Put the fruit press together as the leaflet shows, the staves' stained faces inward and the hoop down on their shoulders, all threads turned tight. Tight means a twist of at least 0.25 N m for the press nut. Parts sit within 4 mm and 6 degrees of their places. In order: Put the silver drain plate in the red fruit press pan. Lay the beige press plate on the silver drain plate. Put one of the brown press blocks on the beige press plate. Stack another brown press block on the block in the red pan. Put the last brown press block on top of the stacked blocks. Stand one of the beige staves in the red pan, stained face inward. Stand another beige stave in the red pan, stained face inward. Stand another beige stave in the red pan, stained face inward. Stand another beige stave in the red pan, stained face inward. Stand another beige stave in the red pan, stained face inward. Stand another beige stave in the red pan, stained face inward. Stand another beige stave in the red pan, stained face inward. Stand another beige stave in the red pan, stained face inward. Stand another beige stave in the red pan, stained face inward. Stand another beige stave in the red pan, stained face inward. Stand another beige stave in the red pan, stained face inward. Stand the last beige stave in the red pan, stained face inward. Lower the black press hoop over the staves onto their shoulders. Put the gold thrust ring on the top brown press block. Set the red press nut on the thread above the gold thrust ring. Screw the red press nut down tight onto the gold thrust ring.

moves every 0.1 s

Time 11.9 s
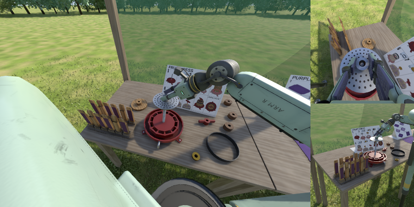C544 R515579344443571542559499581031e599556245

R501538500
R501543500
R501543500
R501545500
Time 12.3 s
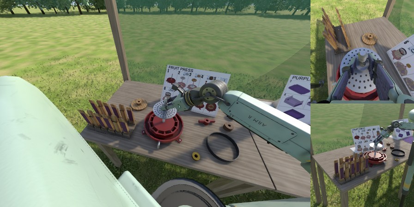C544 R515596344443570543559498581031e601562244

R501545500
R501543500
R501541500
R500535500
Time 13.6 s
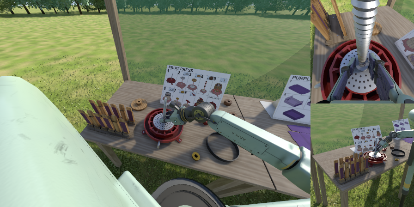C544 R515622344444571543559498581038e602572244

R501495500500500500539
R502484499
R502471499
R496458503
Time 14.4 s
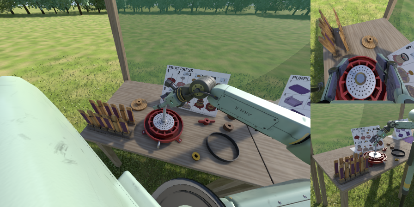C544 R506594351444571543559498581074e599558253

R462474532500498501500
R459488537500498501500
R460501539500498501500
R462515539500497501500
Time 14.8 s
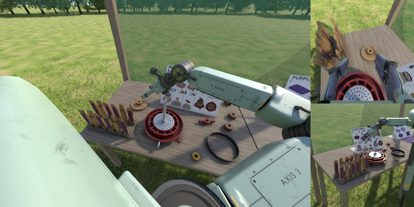C544 R490591366442571540556499583074e591551275

R466524539
R470531538500498500500
R473536538500498500500
R477539537501498500500
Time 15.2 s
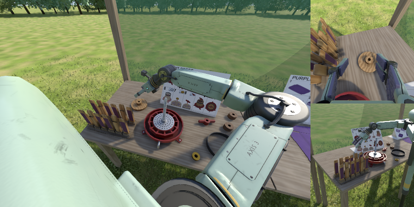C544 R477603382440571537552500585074e581555295

R481542536501498500500
R484546534500498500500
R488548531500498500500
R493541521
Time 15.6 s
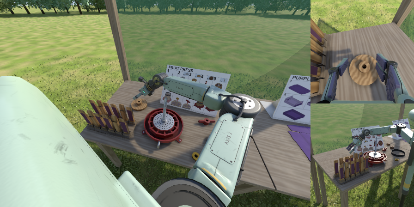C544 R471618394439571535550501587074e572567308

R498532511
R500519504
hold
hold
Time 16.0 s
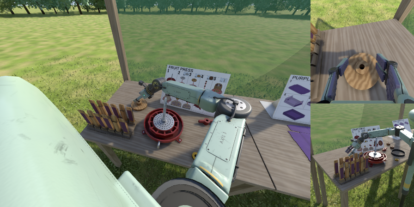C544 R470627397439571535550500587074e570573311

R501500500500500500500
hold
hold
R500509500500500500484
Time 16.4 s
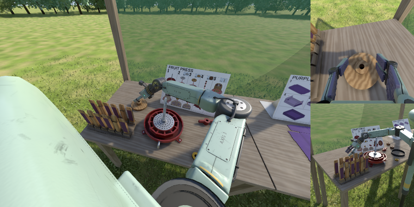C544 R470627397439571535550500587074e570573311

R500517500
R500520500
R500517500
R500514499
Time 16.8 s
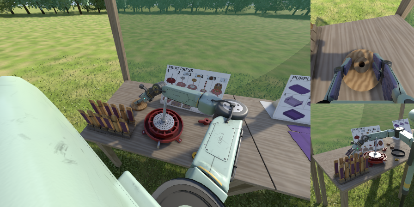C544 R470635397439571535550500587058e570576311

R500511500
R500506500
R500502500
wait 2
R500500500500500500478
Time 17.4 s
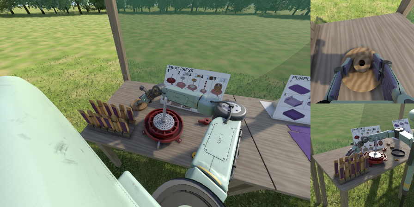C544 R470637397439571535550500587058e570578311

hold
hold
hold
hold
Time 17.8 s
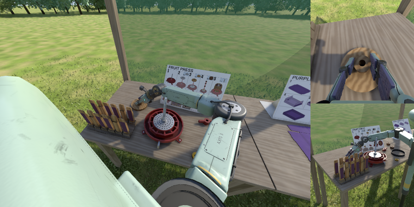C544 R470637397439571535550500587041e570578311

hold
hold
hold
R501492499
R502479497
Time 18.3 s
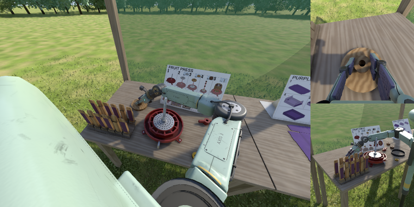C544 R470637397439571535550500587040e570577311

R506464492e509477491
R512454484e514470484
R516448479
R518449476
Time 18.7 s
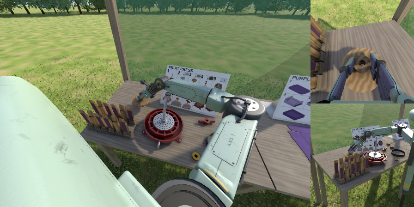C544 R475619391439571536550500587040e575566305

R518450475
R519451473
R521451472
R522452471
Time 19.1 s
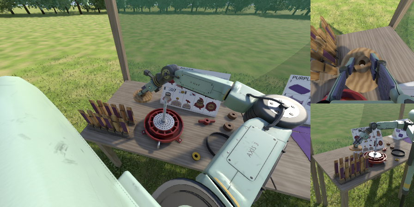C544 R481601382439571536550500587040e583557293

R522453470
R523454469
R525455469
R527457468
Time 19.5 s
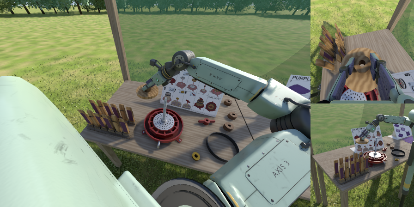C544 R492580368439571536550500587040e589551279

R529461466
R531466464
R534474463
R536487464
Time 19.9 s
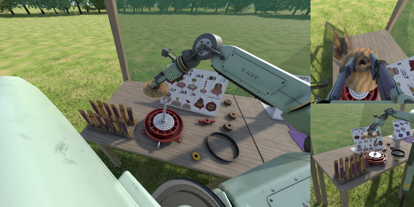C544 R504567353439571536550499587040e595550263

R533500470
R524511480
R514513489
R506508496
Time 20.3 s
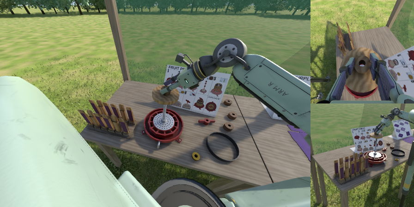C544 R514569344439571535550500587040e599557252

hold
hold
hold
R500504500
R500509500
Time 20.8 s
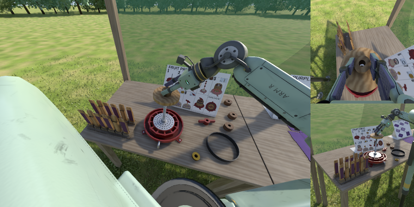C544 R515570344439571535550500587040e599558251

R500513500
R500515500
R500524501
R500534500
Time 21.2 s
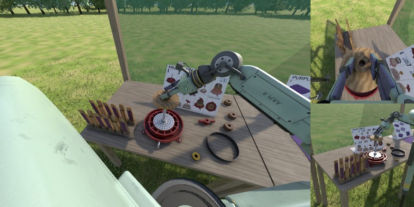C544 R515577344439571535550500587040e600561251

R500542500
R501544500
R501545500
R500544500e502515495
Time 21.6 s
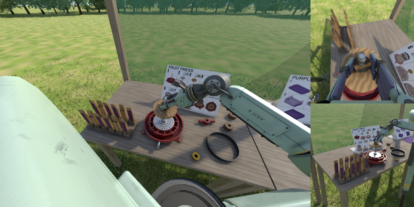C544 R515595344438570535550500587040e602570248

R500543500
R500537500
R501527500
R501515500
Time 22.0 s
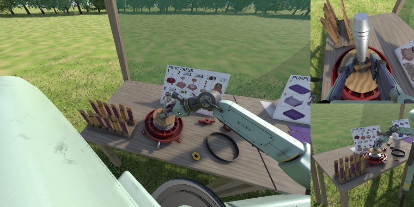C544 R515610344438570535549500587040e602576247

R501507500
hold
hold
hold
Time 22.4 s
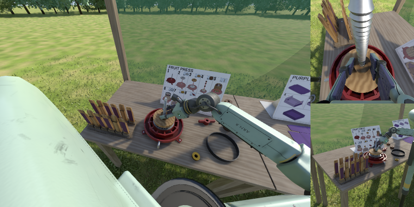C544 R515612344439571535550500587040e602577247

R500499500500500500540
R500498500500500500540
R500497500500500500540
R502497500500500500536
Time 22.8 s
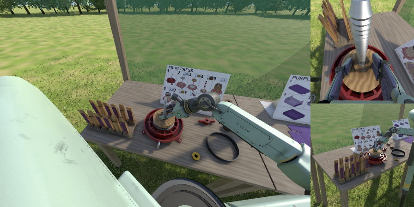C544 R515612344439571535550500587058e602576247

R510492498
R522488496
R537488495500501500500
R548493496500502500500
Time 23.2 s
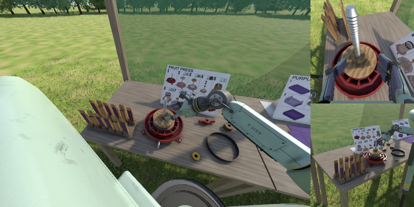C544 R526607342439571536550500586082e602577242

R553497498500504500500
R555500499500505500500
R555502500499506500500
R554504500499507500500
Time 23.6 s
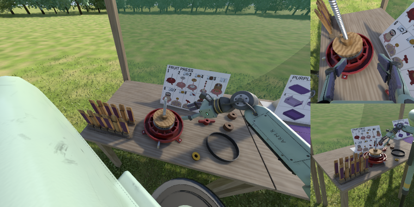C544 R548607342441571540557500582082e602582231

R554505500500507500500
R555506500500507500500
R553507501500507500500
R553509502500507499500
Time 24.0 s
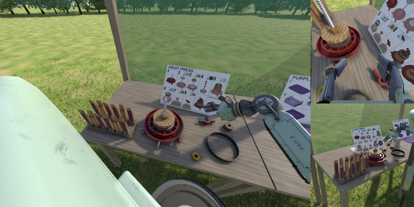C544 R570610342445570546565500576082e601585226

R554510501500507499500
R554510501500507499500
R554512501500507500500
R554514502500507500500
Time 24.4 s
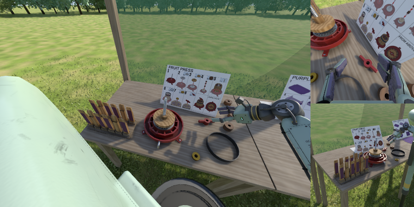C544 R593615342450570551571500570082e600587225

R553517502499508500500
R551518502499507499500
R547522501500506499500
R543526501500505499500
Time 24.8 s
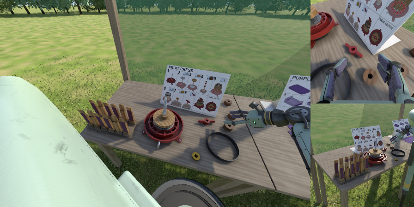C544 R613623343454570555577501563082e601590228

R532526501
R519522501
R508513500
R502505500
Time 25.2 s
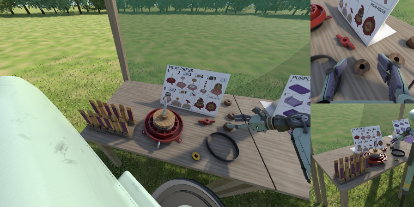C544 R620630343456570555578501562082e600594232

hold
hold
R500508500500500500484
R500517500
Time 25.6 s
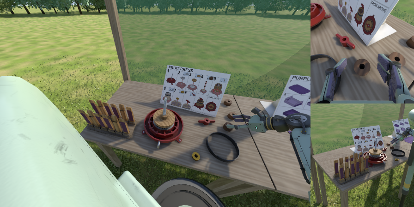C544 R620631343456571555578500562082e600594232

R500521500
R500519501
R500515500
R500512500
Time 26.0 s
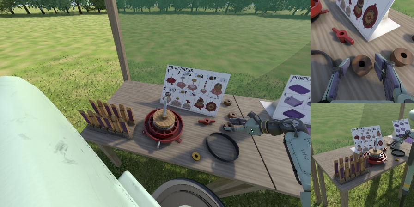C544 R620639343456571555578501562066e600598232

R500507500500501499500
hold
hold
hold
R500500500500500500478
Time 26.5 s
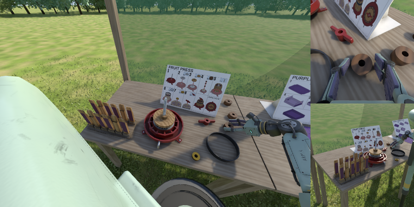C544 R620641343457571556579500561066e599599232

hold
hold
hold
hold
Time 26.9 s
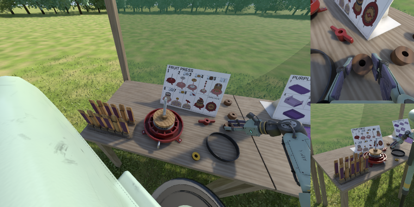C544 R620641343457571556579500561048e599599232

hold
R499497500
R497486500500500501496
R492472500e502484494
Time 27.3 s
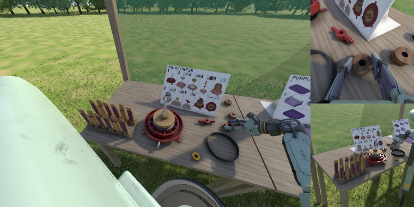C544 R620639343456571556579500561047e600598231

R480462500500499500500
R467457500500498500500
R459458501500496500500
R457460501500495500500
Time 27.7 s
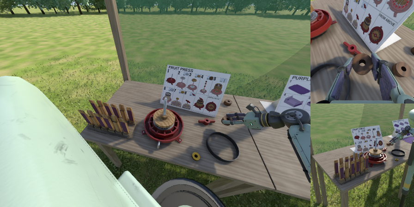C544 R610625343456571555578500563047e600590227

R454461501500495501500
R453462501500496501500
R453462501501495501500
R454463501500495500500
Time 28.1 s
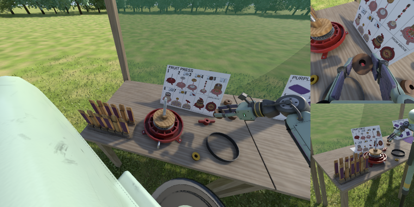C544 R589607344452571552573500568047e601583225

R453463501500495501500
R453464501500496501500
R452464501501495501500
R452465501500495500500
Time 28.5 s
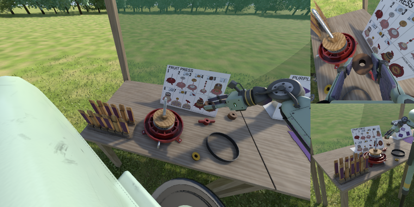C544 R570592344449571549569500572047e601574227

R451466501500495500500
R451467501500496501500e499476511
R449469500501496501500e498476512
R449472500500495500500
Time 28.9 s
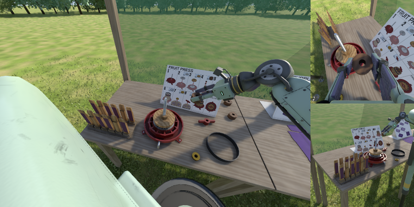C544 R550579344446571546565500576047e600564232

R446475500500495500500
R445479500500496501500
R444487500501497501500
R446495500
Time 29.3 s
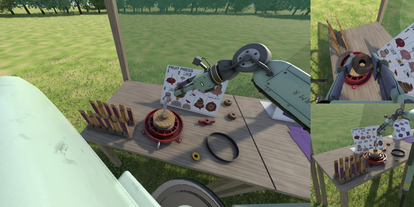C544 R527570344444571543560500580047e599555241

R458506499
R475512499
R489510500
hold
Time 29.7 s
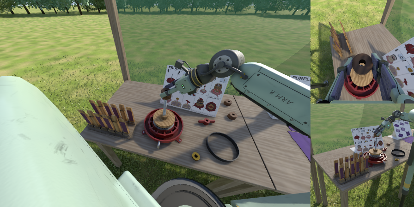C544 R514573344443571543560499580047e598551245

hold
hold
hold
R501505499500499499500
R501509499
